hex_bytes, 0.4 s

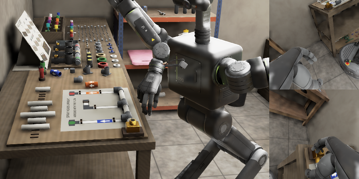R 81 611 1289, -1 100 1, -44 0 -90, 56, tips 15 11 125, 23 82 125, 6 82 126, -10 40 66, -22 39 59. L 567 650 985, -3 96 29, 100 0 10, 52, tips 15 -13 124, 24 -80 126, 7 -80 125, -10 -40 66, -22 -39 59. Base. Camera 1571, 1 38 92, 100 -2 0

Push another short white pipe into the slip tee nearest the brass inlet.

3E1A337FF7F27B16A26C38008008008008008008008008008008008008008008006CA3F8775735715B16758800800800800800800800800800800800800800800800800800800
